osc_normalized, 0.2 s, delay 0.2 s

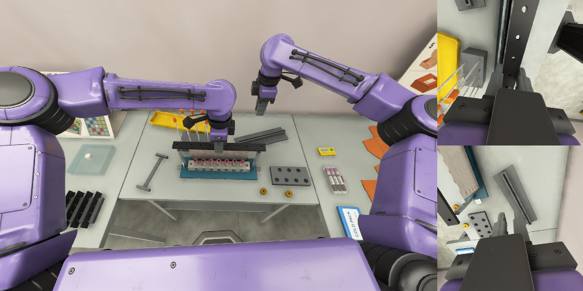R 560 -179 221, 0 0 -100, 100 -8 0, 16. L 432 -19 185, 0 0 -100, -100 8 0, 28. Base. Head -3 56. Camera 121 -3 647, 56 -3 -83, -5 -100 0

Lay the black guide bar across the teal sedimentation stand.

[0.000, 0.000, 0.000, 0.000, 0.000, 0.000, 0.65, 0.000, 0.003, -0.028, 0.000, 0.000, 0.000, 0.60, 0.000, 0.000, 0.000, 0.000, 0.000]
